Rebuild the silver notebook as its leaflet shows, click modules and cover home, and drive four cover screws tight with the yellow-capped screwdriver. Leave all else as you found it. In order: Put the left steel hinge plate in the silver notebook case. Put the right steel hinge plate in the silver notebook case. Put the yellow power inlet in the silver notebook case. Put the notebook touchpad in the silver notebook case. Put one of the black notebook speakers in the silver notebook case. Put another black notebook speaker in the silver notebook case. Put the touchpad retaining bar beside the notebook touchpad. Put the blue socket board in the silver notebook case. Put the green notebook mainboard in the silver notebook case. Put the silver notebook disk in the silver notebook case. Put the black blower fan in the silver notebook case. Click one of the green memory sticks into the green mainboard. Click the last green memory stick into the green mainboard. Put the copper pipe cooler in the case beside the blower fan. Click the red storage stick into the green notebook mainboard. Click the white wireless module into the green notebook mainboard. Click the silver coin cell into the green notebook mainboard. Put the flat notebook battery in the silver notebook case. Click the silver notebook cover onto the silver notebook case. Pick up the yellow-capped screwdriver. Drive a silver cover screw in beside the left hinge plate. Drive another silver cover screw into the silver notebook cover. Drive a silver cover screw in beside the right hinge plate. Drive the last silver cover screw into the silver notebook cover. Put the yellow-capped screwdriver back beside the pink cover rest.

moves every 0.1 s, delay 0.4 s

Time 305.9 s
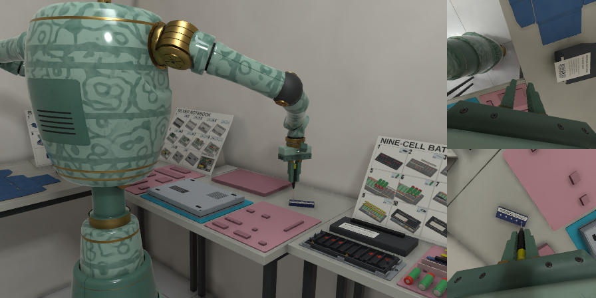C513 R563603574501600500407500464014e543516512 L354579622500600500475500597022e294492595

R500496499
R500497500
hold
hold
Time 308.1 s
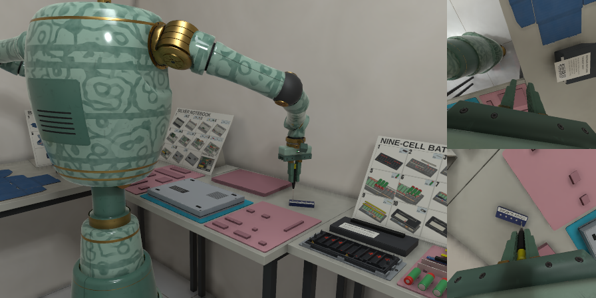C513 R563603574500600500407500464014e543516512 L353579622500600500475500597022e294492595

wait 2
R500499500
hold
R500498500
hold
R500497500
R500497500
R500496500
R500496500
R500497500
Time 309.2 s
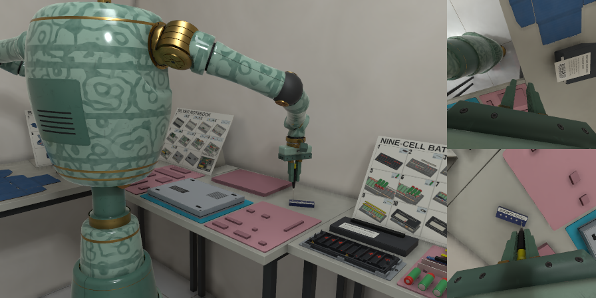C513 R563603574500600500407500464014e543516512 L353579622500600500475500597022e294492595

hold
hold
hold
hold
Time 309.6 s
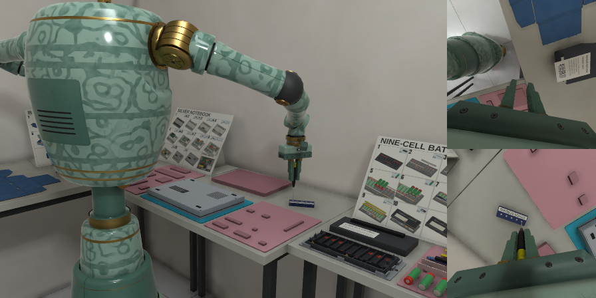C513 R563601574500600500407500464014e544515512 L353579622500600500475500597022e294492595

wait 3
R499501500
R499502500
R500503500499500500500
R500503500
R500503500
R500502499
R500501499
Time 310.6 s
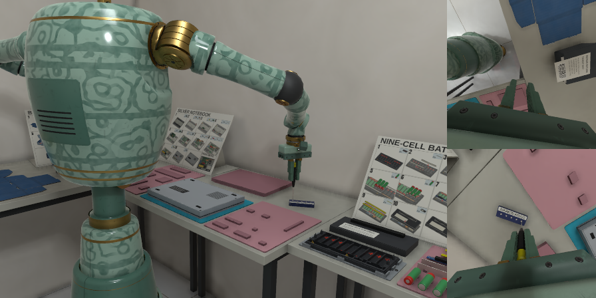C513 R563602574500600500407500464014e543516512 L353579622500600500475500597022e294492595

hold
hold
hold
hold
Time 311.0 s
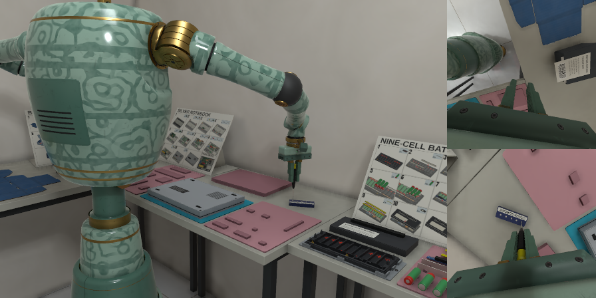C513 R563603575500600500407500464014e543516513 L353579622500600500475500597022e294492595

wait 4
R499499500
hold
R500498500
hold
R500497500
R500497500
